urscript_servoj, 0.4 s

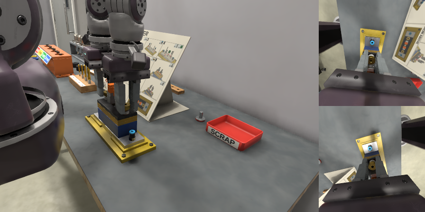R joints -29 8 29 123 1 19 -59, 297 -57 112, 0 1 -100, -100 7 0, 23. L joints -27 12 22 129 -1 17 -66, 297 70 112, 0 0 -100, 100 -6 0, 23. Torso joints 712. Base. Camera 90 -442 317, 57 71 -42, 80 -60 6
servoj([-0.5013, 0.1349, 0.5087, 2.1508, 0.0244, 0.3399, -1.0251]) # right
rq_move(191) # right
servoj([-0.4698, 0.2031, 0.3873, 2.2445, -0.0194, 0.3044, -1.1448]) # left
rq_move(192) # left
set_torso([0.712])
set_base([0.000, 0.000, 0.0000])

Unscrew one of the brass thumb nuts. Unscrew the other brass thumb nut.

servoj([-0.4974, 0.1612, 0.4985, 2.1117, 0.0106, 0.3702, -1.8485]) # right
rq_move(255) # right
servoj([-0.4991, 0.1930, 0.3860, 2.2583, -0.0236, 0.3107, -0.2787]) # left
rq_move(255) # left
set_torso([0.711])
set_base([0.000, 0.000, 0.0001])
